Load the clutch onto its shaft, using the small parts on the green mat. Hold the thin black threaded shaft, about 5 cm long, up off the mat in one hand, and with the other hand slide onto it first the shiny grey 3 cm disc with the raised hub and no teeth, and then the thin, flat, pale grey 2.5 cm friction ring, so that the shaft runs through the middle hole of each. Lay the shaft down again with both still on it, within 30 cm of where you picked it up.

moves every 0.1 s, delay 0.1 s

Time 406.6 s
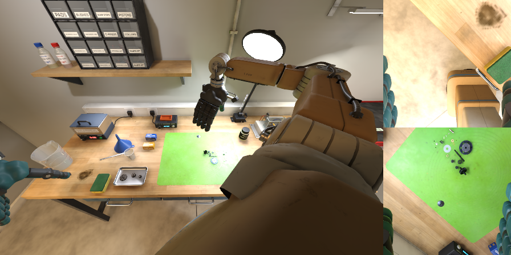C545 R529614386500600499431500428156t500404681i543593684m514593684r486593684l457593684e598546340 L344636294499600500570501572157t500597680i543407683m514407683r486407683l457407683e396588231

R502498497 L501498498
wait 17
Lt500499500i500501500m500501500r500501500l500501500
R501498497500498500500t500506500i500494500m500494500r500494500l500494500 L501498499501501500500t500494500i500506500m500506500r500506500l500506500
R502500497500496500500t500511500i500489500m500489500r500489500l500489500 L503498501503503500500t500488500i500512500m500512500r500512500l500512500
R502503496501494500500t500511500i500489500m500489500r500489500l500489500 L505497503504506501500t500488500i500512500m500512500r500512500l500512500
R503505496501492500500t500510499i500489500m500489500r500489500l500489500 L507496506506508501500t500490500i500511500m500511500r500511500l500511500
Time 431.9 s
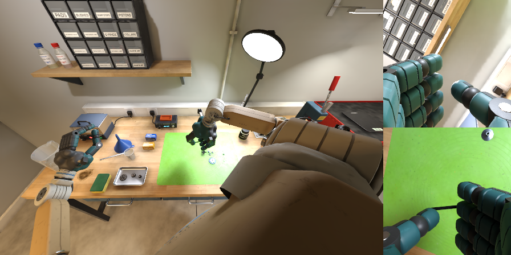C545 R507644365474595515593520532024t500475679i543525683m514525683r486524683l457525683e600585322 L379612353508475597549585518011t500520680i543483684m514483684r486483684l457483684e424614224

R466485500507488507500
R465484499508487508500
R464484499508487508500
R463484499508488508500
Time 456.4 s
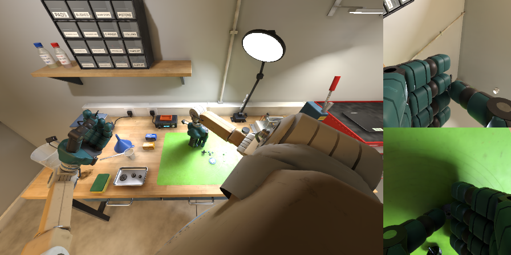C546 R509676387499600498556502583007t500483679i543516683m514516683r486516683l457516683e564607325 L411581336555434550504442419000t500515679i543494683m514494683r486494683l457494683e421604236

R499497498
hold
Rt500499500
R500499499
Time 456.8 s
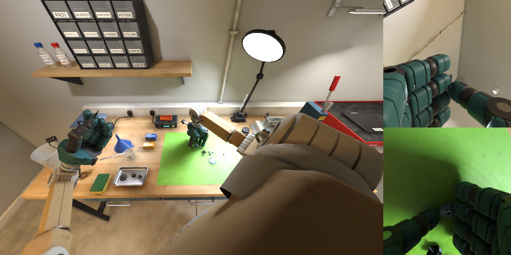C545 R509676387499600500556501583019t500476680i543521684m514521684r486521684l457521684e564608325 L411581336555434550504442419000t500515679i543494683m514494683r486494683l457494683e421604236

hold
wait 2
R501499498
R502501499
hold
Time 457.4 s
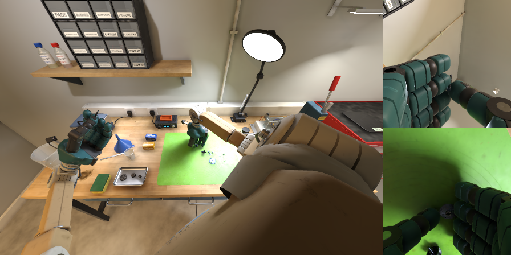C545 R509676387499600500556501583019t500476680i543521684m514521684r486521684l457521684e564608325 L411581336555434550504442419000t500515679i543494683m514494683r486494683l457494683e421604236

hold
hold
R500499498
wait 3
Rl500501500
Rr500501500
hold
Rt500499501
Rt500502501i500498500m500498500r500498500l500498500
Rt500504499
Rt500509497i500496499m500496499r500496499l500496499
R501499499501500499500t500512495i500494498m500494498r500494498l500494498
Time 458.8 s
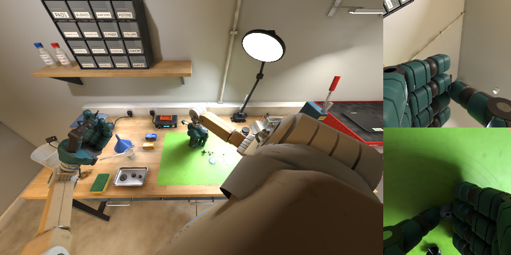C545 R509677387499600499556501583017t500477680i543520683m514520683r486520683l457520683e564608325 L411581336555434550504442419000t500515679i543494683m514494683r486494683l457494683e421604236

Rt500509497i500496499m500496499r500496499l500496499
R500498498500500500500t500496502i500502501m500502501r500502501l500502501
Rm500503501r500503501l500503501
Rt500495503i500502501m500502501r500502501l500502501
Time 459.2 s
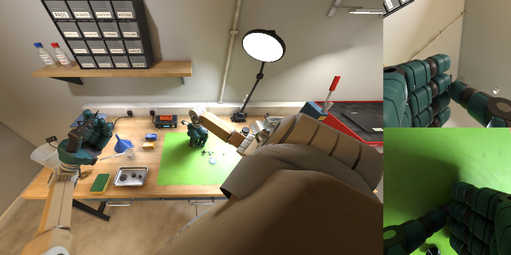C546 R509677387500600500556500583005t500485677i543516682m514516682r486516682l457516682e564608325 L411581336555434550504442419000t500515679i543494683m514494683r486494683l457494683e421604236

Rt500501500i500499500m500499500r500499500l500499500
Rt500506498i500497499m500497499r500497499l500497499
Rt500511495i500495498m500495498r500495498l500495498
Rt500510496
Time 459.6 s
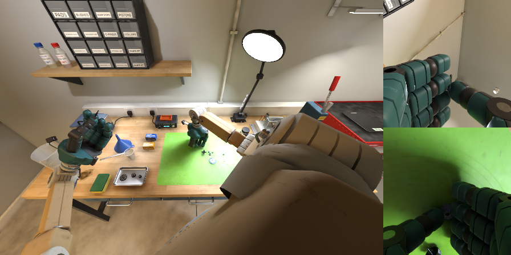C545 R509677387500600500556500583006t500484679i543516683m514516683r486516683l457516683e564608325 L411581336555434550504442419000t500515679i543494683m514494683r486494683l457494683e421604236

Ri500497499m500497499r500497499l500497499
Ri500498500m500498500r500498500l500498500
Rt500500501i500500501m500500501r500500501l500500501
Rt500498502
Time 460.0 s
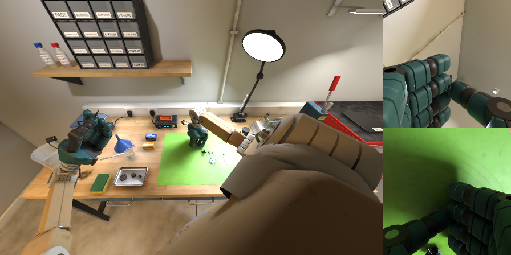C545 R509677387500600500556500583000t500491676i543512682m514512682r486512682l457512682e564608325 L411581336555434550504442419000t500515679i543494683m514494683r486494683l457494683e421604236

Rt500499501i500500501m500500501r500500501l500500501
Rt500501500i500498500m500498500r500498500l500498500
Rt500503500
Rt500503499i500498499m500498499r500498499l500498499
Rt500502500i500499500m500499500r500499500l500499500
R500498498t500497501i500501500m500501500r500501500l500501500
R500497498499500501500t500488503i500507501m500507501r500507501l500507501
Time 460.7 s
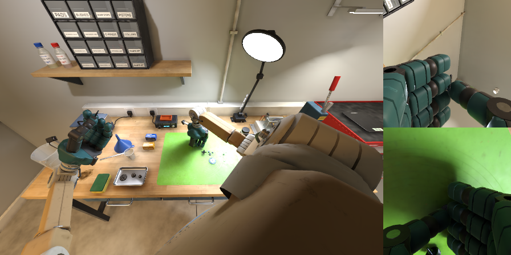C545 R509677387500600500556500583000t500491677i543511682m514511682r486511682l457511682e564608325 L411581336555434550504442419000t500515679i543494683m514494683r486494683l457494683e421604236

R501496499t500486503i500508501m500508501r500508501l500508501
hold
hold
hold
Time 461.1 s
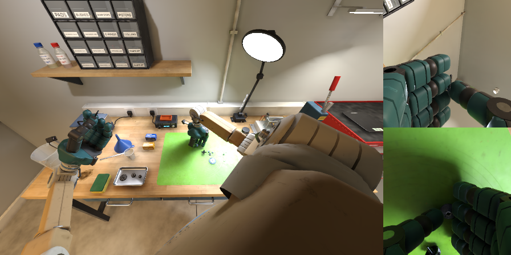C546 R509676387499600499556502583013t500480679i543519683m514519683r486519683l457519683e564607325 L411581336555434550504442419000t500515679i543494683m514494683r486494683l457494683e421604236

Rt500498501
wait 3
R501499499
R501500499
hold
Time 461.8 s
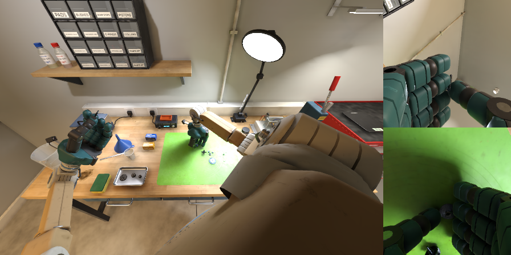C545 R509677387499600499556502583016t500477680i543519683m514519683r486519683l457519683e564607325 L411581336555434550504442419000t500515679i543494683m514494683r486494683l457494683e421604236

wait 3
Rt500501499
Rt500505499i500499500m500499500r500499500l500499500
Rt500510496i500497499m500497499r500497499l500497499
Rt500513495i500495498m500495498r500495498l500495498
Rt500499501i500499500m500499500r500499500l500499500
Rt500498502
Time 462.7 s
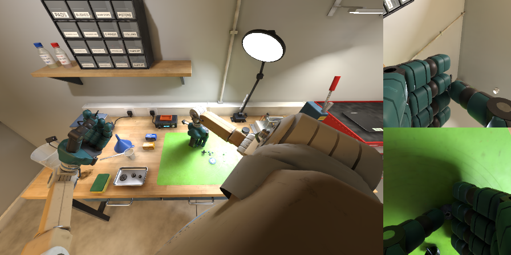C546 R509677387499600499556502583006t500484678i543517682m514517682r486517682l457517682e564608325 L411581336555434550504442419000t500515679i543494683m514494683r486494683l457494683e421604236

Rt500494503
Ri500501501m500501501r500501501l500501501
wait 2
Rt500501500
Rt500505498i500498499m500498499r500498499l500498499
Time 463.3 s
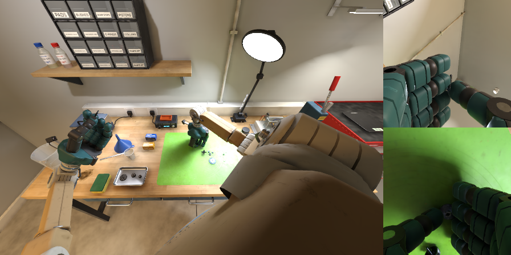C545 R509677387499600499556502583011t500481680i543518683m514518683r486518683l457518683e564608325 L411581336555434550504442419000t500515679i543494683m514494683r486494683l457494683e421604236

Rt500509497i500496499m500496499r500496499l500496499
Rt500511495i500495498m500495498r500495498l500495498
Rt500508497
Rt500494503i500501501m500501501r500501501l500501501
Rt500492504
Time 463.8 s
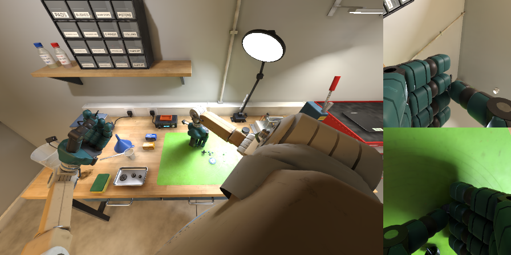C546 R509677387499600499556502583000t500489677i543513682m514513682r486513682l457513682e564608325 L411581336555434550504442419000t500515679i543494683m514494683r486494683l457494683e421604236

Rt500494503
Rt500498501
Rt500503499i500499500m500499500r500499500l500499500
Rt500507497i500497499m500497499r500497499l500497499
Rt500510496i500496498m500496498r500496498l500496498
